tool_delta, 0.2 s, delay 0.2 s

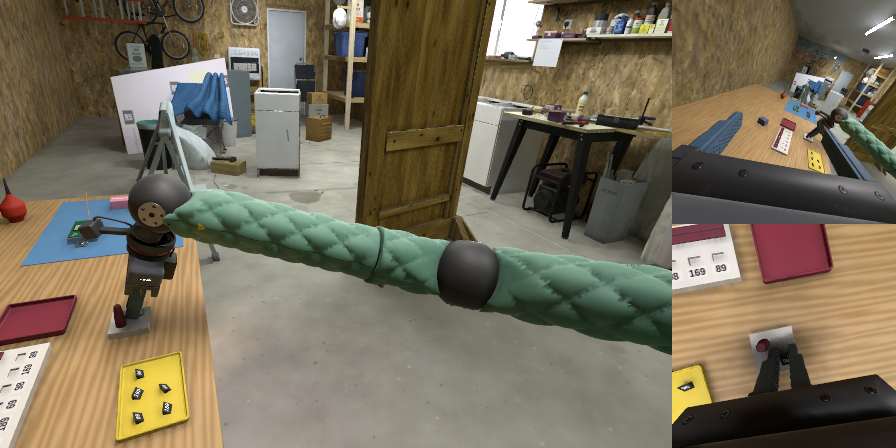R -326 414 541, -36 93 1, -36 -15 92, 14. L -311 143 -9, -52 7 85, 84 -14 53, 110. Camera 443, 2 41 91, 100 -5 0

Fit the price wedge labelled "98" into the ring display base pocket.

R496503501514519506486 L500500500500500500500
